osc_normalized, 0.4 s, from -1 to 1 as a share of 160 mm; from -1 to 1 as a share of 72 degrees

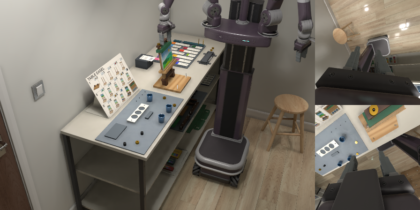R 233 -443 1200, -6 4 -100, -94 34 7, 60. L 191 410 1224, -25 9 -96, 84 -47 -27, 40. Base. Camera 2212 347 2112, -76 -33 -56, -40 92 0

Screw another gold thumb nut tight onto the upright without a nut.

[0.285, 0.117, -0.373, -0.009, -0.024, 0.305, -0.27, 0.000, 0.000, 0.000, 0.000, 0.000, 0.000, 0.15, 0.000, 0.000, 0.000]
